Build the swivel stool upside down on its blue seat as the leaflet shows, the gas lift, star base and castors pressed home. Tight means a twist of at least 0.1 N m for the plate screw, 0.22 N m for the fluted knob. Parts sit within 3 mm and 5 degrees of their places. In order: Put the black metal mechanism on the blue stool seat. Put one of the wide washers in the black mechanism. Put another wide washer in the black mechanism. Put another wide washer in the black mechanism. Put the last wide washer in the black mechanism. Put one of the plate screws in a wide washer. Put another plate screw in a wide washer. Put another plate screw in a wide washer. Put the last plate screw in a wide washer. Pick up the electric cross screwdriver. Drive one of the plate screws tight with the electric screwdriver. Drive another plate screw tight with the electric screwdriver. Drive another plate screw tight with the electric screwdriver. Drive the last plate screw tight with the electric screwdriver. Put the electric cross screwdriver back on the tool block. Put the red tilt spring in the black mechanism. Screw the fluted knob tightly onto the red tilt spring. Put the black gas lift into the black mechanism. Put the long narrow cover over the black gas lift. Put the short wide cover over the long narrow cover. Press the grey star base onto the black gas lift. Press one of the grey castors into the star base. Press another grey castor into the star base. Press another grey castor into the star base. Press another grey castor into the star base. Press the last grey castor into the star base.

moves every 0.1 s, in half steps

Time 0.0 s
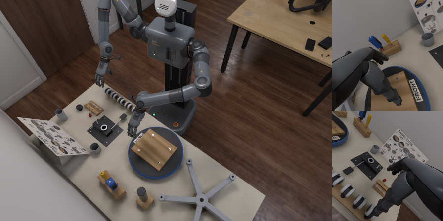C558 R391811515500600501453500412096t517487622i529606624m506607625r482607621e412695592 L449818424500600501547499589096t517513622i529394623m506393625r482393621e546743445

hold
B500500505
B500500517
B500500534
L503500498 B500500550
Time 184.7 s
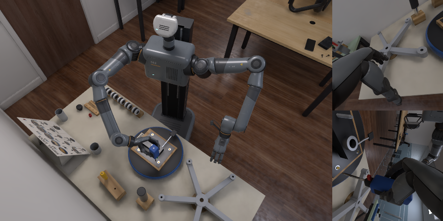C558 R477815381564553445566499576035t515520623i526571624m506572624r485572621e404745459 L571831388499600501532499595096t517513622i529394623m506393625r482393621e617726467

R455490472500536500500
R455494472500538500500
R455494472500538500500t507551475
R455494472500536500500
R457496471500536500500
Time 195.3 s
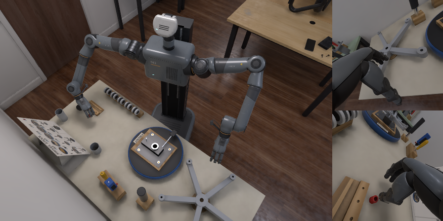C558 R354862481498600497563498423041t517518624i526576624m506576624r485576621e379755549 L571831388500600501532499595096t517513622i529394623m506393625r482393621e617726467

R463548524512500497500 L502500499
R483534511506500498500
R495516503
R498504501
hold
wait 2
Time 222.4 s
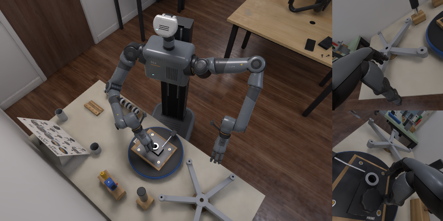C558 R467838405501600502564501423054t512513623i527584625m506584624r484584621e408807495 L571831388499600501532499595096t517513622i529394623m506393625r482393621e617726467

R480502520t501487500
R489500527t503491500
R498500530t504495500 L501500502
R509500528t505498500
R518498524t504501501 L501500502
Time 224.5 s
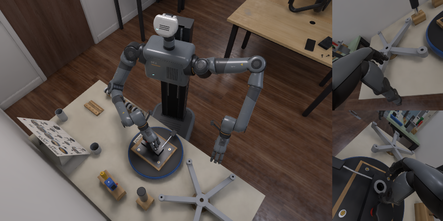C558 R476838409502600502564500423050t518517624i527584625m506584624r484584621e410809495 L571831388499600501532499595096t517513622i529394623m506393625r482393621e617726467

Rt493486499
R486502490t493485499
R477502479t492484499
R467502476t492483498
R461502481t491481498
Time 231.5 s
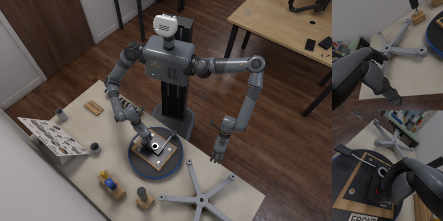C558 R465839417501600502564500423039t517517624i526573625m506573625r485570621e404809507 L571831388499600501532499595096t517513622i529394623m506393625r482393621e617726467

Rt500510498i500495499m500498499r500497500
Rt502526494i499488497m500493498
Rt503533490i499483495m500490497
Rt502526494i499486497m500492498
Rt502527493i499484496m500490497r500498500
Rt503528493 L502500499
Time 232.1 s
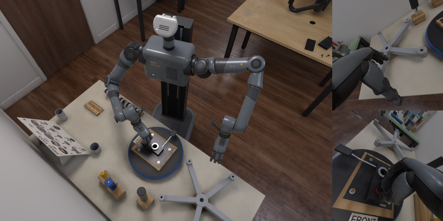C558 R464839417501600502564501423036t517520623i526572625m506574624r486568621e404809507 L571831388499600501532499595096t517513622i529394623m506393625r482393621e617726467

Rt503532490i499481495m500488497
Rt504535488i498479494m500487496
R502500499500504500500t504537487
R502500499500516500500t504535488
R501500497500526500500t505537487i498478493e523518516
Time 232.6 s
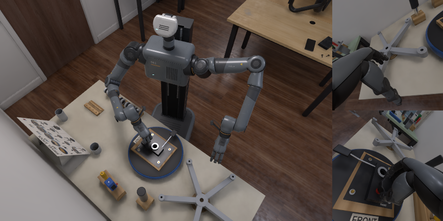C558 R465839418501600502560501420036t516520623i526571625m506574624r486566621e404810508 L571831388500600501532499595096t517513622i529394623m506393625r482393621e617726467

R501500497500530500500m500486496e544534523
R501500497500532500500e565544529
R499500498500532500500e583548531
R499500498498528501500e579538529 L499500498
R496500498498516501500
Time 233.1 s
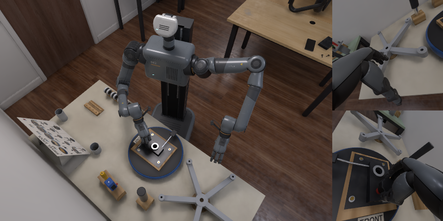C558 R465839417502600501536501407036t514520623i526571624m506574625r486566621e421820515 L571831388499600501532499595096t517513622i529394623m506393625r482393621e617726467

R496500498
hold
Rt508537487
Rt505525493i499486496m500491497
Rt501506499i500497499m500498499
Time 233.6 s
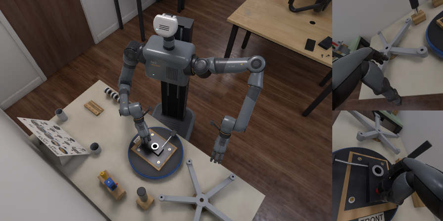C558 R465839417502600501534501406036t515520623i526571625m506574625r486566621e423820515 L571831388499600501532499595096t517513622i529394623m506393625r482393621e617726467

Rt499499500i500501500m500501500r500501500
Rt500499500i500501500m500501500r500502500
Rt500499500i500502500m500502500r500503500
Rt500498500i500502500m500503500r500503500
Rt500493500i501506500m500506500r499509500
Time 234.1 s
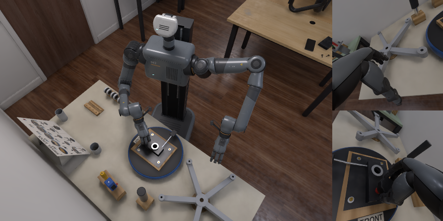C558 R464839417501600501534500406043t515517623i526575625m506577625r485570621e423820515 L571831388499600501532499595096t517513622i529394623m506393625r482393621e617726467

Rt501488500i501511500m500510500r499515500
R503500501t502492500i501509500m500507500e507504500 L501500502
Rt502497500i500504500m500503500
Rt501501500
Rm500499500
Rt500501500
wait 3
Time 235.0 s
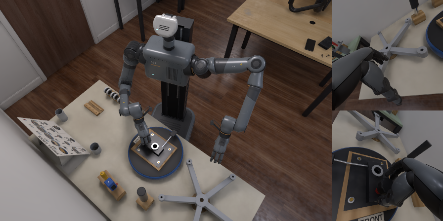C558 R465839417501600501534500406059t517509623i527584625m506584625r484584621e423821515 L571831388499600501532499595096t517513622i529394623m506393625r482393621e617726467

R500500500500496500500
R498500501500482500500
R498500501500468500500
R498500501500464500500 L497500499
R498500501502464499500
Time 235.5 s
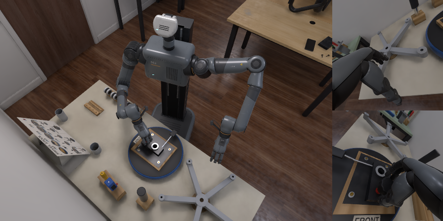C558 R465839417501600501552500414058t517509623i527584625m506584625r484584621e420819513 L571831388499600501532499595096t517513622i529394623m506393625r482393621e617726467

R498498501502464499500
R498500501500464500500
R500500500500464500500
R500500500500464500500
R498500501500464500500
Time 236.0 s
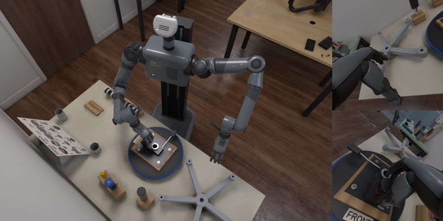C558 R464839417501600502580500440058t517509623i527584625m506584625r484584621e415816507 L571831388499600501532499595096t517513622i529394623m506393625r482393621e617726467

R498500501500464500500
R498500501500464500500
R500500500500464500500
R500500500502464499500
R500500500502464499500
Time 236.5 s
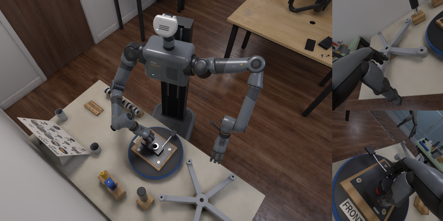C558 R464839418501600502596500471058t517509623i527584625m506584625r484584621e413813499 L571831388500600501532499595096t517513622i529394623m506393625r482393621e617726467

R500500500500464500500
R498500501501464502500
R498500501501464502500
R500500500500470500500
R500500500500484500500
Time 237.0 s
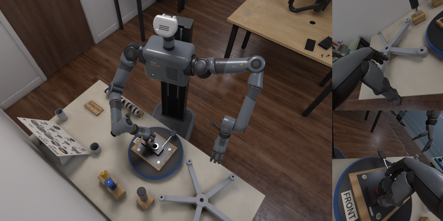C558 R464839418500600502600500502058t517509623i527584625m506584625r484584621e412809491 L571831388500600501532499595096t517513622i529394623m506393625r482393621e617726467

hold
R498500501500500500500 L500498500
hold
R500500500
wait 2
R503500501
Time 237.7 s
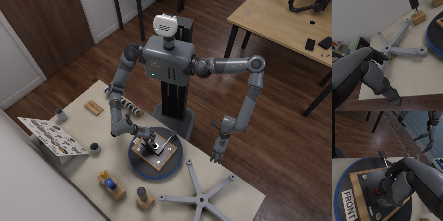C558 R464839418500600502600500503058t517509623i527584625m506584625r484584621e412809491 L571831388500600501532499595096t517513622i529394623m506393625r482393621e617726467

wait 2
Rt500501500i500499500m500499500r500499500
Rt500505500i500495500m500495500r500495500
hold
Rt500505500i500495500m500495500r500495500
Rt500504500i500495500m500495500r500495500
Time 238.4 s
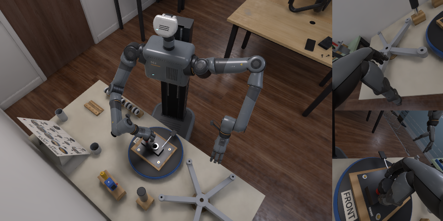C558 R464839418500600502600500503049t517513624i526579625m506579625r485579621e412809491 L571831388499600501532499595096t517513622i529394623m506393625r482393621e617726467

Rt500504500i500495500m500495500r500495500
Rt500504500i500495500m500495500r500495500
Rt500504500i500495500m500495500r500495500
Rt500504500i500495500m500499500r500495500
Rt500501500i500499500m500499500r500495500
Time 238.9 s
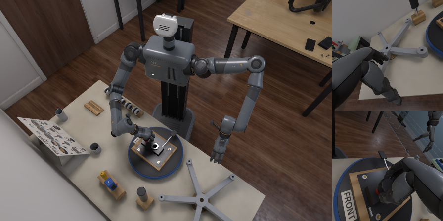C558 R464839418500600502600500503040t517517624i526573625m506574625r485571621e412809491 L571831388499600501532499595096t517513622i529394623m506393625r482393621e617726467

Rt501517497i499492498m500495498
Rt502529493i499485496m500491497
Rt502527493m500491497
Rt503527492i499484496m500489497r500498500
Rt503527493
R502500499 L501500502
hold
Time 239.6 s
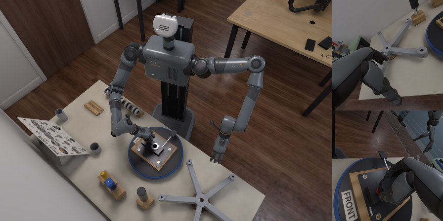C558 R464839418500600503600500503036t516520623i526572624m506574625r486566621e412809491 L571831388500600501532499595096t517513622i529394623m506393625r482393621e617726467

Rt503529492i499483496
R503500498500510500500t504532490i499482495m500488497
R503500498500524500500t503530491i499483495
R503500498500532500500t504534489i498481495e506516527
R505500497500534500500t506538487i498479494m500486496
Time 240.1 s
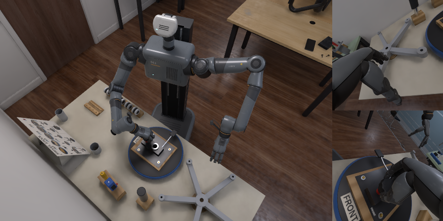C558 R464839418500600503600500492036t515520623i526571624m506574625r486566621e413810494 L571831388500600501532499595096t517513622i529394623m506393625r482393621e617726467

R505500497499536498500 L502502499
R504500495497536499500t508539486
R504500495498536501500
R504500495500536500500t509539486
R503500493499536498500
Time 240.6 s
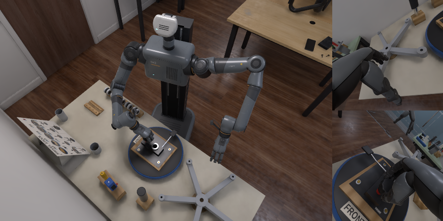C558 R465839418500600503591501458036t512519623i526570624m506573625r486566621e413814501 L571831388500600501532499595096t517513622i529394623m506393625r482393621e617726467

R501500494499538498500
R501500494500538500500t512539486
R501500494498538501500
R500500493497538499500t514539486
R500500493499538498500 L499500498
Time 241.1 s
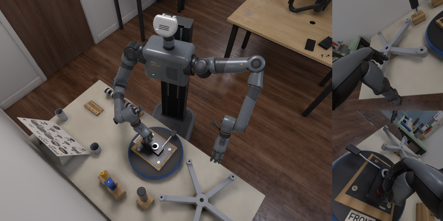C558 R465839418501600502573501432035t511519623i525569624m506574625r486566621e415816508 L571831388499600501532499595096t517513622i529394623m506393625r482393621e617726467

R497500492500528500500t515540486i498482494
R497500492
R497500492498508501500
Rt516540485
Rt515536488i499484495m500487496
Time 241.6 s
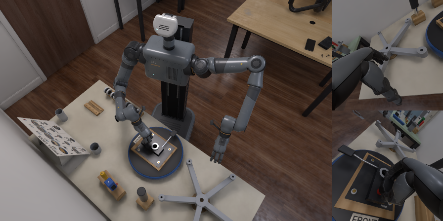C558 R466839418501600502566501425035t511520623i525568624m506574625r486566621e416817510 L571831388499600501532499595096t517513622i529394623m506393625r482393621e617726467

Rt507517497i499493498m500494498
Rt499500500i500501500m500500501
Rt499499500m500501500r500501500
Rt499499500i500502500m500502500r500502500
Rt499500499i500502500m500503499r500503500 L499500498
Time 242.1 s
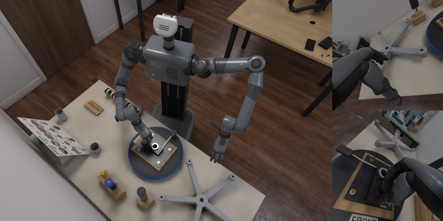C558 R465839417501600502564501424040t512516624i526570624m506575625r486567621e416817510 L571831388499600501532499595096t517513622i529394623m506393625r482393621e617726467

Rt499498499i500504500m500504500r500505500
Rt502493500i501510500m500508500r499512500
Rt504490500i501513500m500510500r499515500
Rt504494500i501509500m500506499
Rt503499500m500501499 L501500502
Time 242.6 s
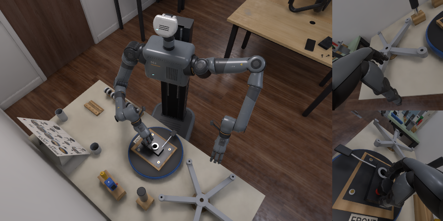C558 R465839417501600502564501423060t515507623i527583625m506585625r484583621e416817510 L571831388499600501532499595096t517513622i529394623m506393625r482393621e617726467

Rm500499500
hold
hold
L499500498
Rt500501500 Lt500499500i500501500m500501500r500501500
R500490500 L496488498t500494502i499506501m500507500r501507500
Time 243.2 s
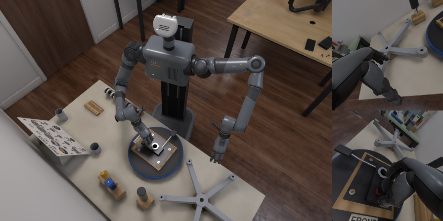C558 R465839417501600502564501423059t516509623i527584625m506585625r484584621e416817510 L571831388499600501532499595096t517512622i529394624m506393625r482393621e617726467

R500474500 L495472496t500489502i499511501m500512500r501512500
R498458501 L483458485499496506500t500491501i499513501m500512500r501512500
R498448501500504500500 L470450472498492516500i499505500m500505500r500505500
R473452492500510500500 L461452463498486523500t500497500i500504500m500505500r500505500
R434464477500514500500 L458462458498482530500t500496500
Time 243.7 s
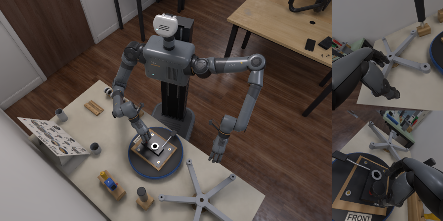C558 R463828416501600501561500421058t516509623i527584625m506585625r484584621e414816506 L565820383489599500526503596078t517502624i528407625m506406625r483406621e617725468

R408482470500514500500 L454468456498480533500t500494501i500504500m500502500
R400492468500516500500 L455470458498480533500t499500500i500501500
R397496472500518500500 L455470458498480533500t500498500i500502500m500501500
R399498478498518501500e483490507 L458470458498480533500t500487500i500507500m500505500
R398498491498516501500e483492514 L458466458500482533500t500499500i500499500m500501500
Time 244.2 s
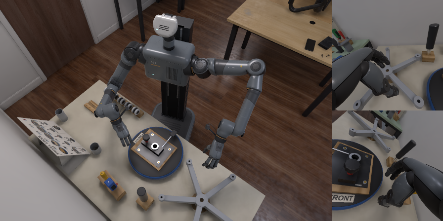C558 R433825409501600501546500411058t516509623i527584625m506585625r484584621e408812507 L550810369457590494503508600063t517492624i527414625m506411625r483409621e616728462

R397500504501516502500 L458464458500482533500
R397500518501518502500 L458462458500482533500
R399498529499518503500 L456460459500482533500t500503499
R404500540498516501500 L460460462502482535500
R408502549500516500500 L462460461502482535500
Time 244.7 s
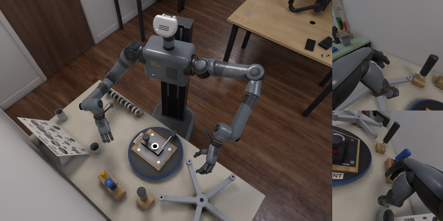C558 R405826416501600501532500405058t516509623i527584625m506585625r484584621e402810516 L538799358432572486484504599071t517497623i528409625m506409625r483409621e614731455

R413508553501518502500 L465460461503484534500
R418516550501516502500 L466460463503486534500
R438524536501512502500 L470460465504486536500
R466528520500508500500e512508521 L470460465504486536500
R486520507500506500500 L471458464504484536500
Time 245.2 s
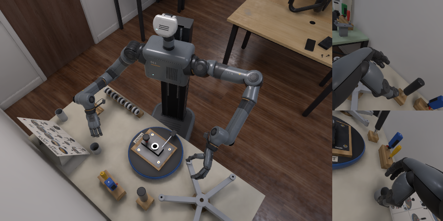C558 R389831427501600501520500402058t516509623i527584625m506585625r484584621e402809528 L528787347415548478471491595071t517497623i528409625m506409625r483409621e613736449

L471456464504484536500
R500502500 L472456466504486536500
L476460468506486534500
R501500502 L476462468508488533500
L476460468506488534500
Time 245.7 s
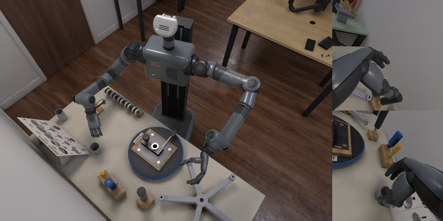C558 R389831427500600501519501402058t516509623i527584625m506585625r484584621e403810528 L520774337407520469464474590071t517497623i528409625m506409625r483409621e610741443

L480462470507488536500
L481462472509488535500
L483460471509488535500e486524478
L483460471507488536500e487530480
L487466473509488535500e485532481
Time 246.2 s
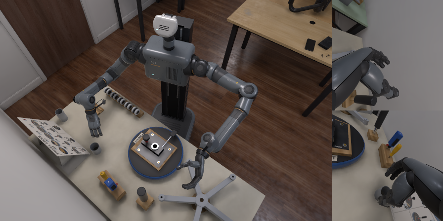C558 R389831427500600501519501402058t516509623i527584625m506585625r484584621e403810528 L515763329409492459467455583071t517497623i528409625m506409625r483409621e606748437

L490466473509488535500e485528481
L491470475509490535500e484524484
L491470475509490535500e481520479
L491470475509490535500e481524482
L491470475512490536500e480522480
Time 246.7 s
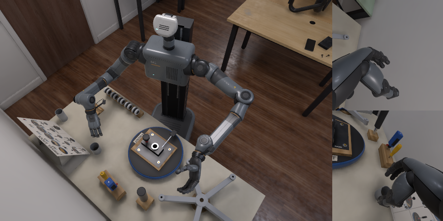C558 R389831427500600501519501402058t516509623i527584625m506585625r484584621e403810529 L513754322419470450476439576071t517497623i528409625m506409625r483409621e602755432

L495470474512490536500
L496476476510490534500
L494474477509490535500
L496480479512490536500
L497482481512492536500
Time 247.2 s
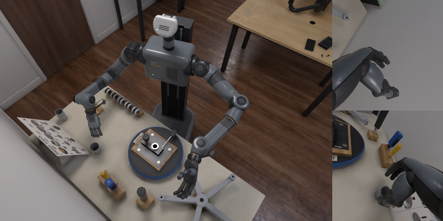C558 R389831427500600501519501402058t516509623i527584625m506585625r484584621e402810528 L512746314440450438494425565071t517497623i528409625m506409625r483409621e596761427

L498482479512492536500
L500484478512492536500
L499484477512492536500
L498488479512492536500
L499490481512492536500
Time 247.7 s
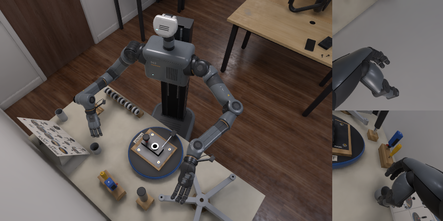C558 R389831427500600501519501402058t516509623i527584625m506585625r484584621e402810528 L513742308463442428517419557071t517497623i528409625m506409625r483409621e588767423

L499496488508494523500
L499498496504496509500
hold
hold
hold
hold
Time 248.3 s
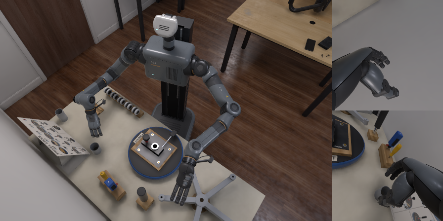C558 R389831427500600501519501402058t516509623i527584625m506585625r484584621e403810528 L513741307470441425521419555071t517497623i528409625m506409625r483409621e585769422

L500498493504498514500
L500496486510494529500
L498498482513492534500
L498500482513492534500
L499502484513492534500
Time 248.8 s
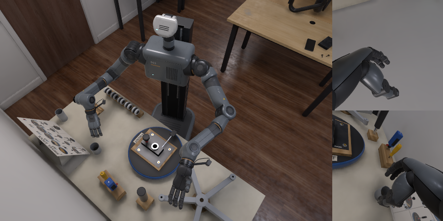C558 R389831427500600501519501402058t516509623i527584625m506585625r484584621e403810528 L513741303487443419538421549071t517497623i528409625m506409625r483409621e579772420

L499504484513492534500
L497508485513492534500
L496510486513492534500
L497512488515492533500
L495514489515492533500e458516494
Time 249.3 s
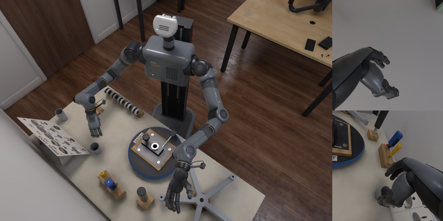C558 R389831427500600501519501402058t516509623i527584625m506585625r484584621e402810528 L513744298513456411560432542071t517497623i528409625m506409625r483409621e569776418

L495514489514490536500
L493516493514492536500
L491516494515492533500
L491518494515490533500
L489522495515490533500
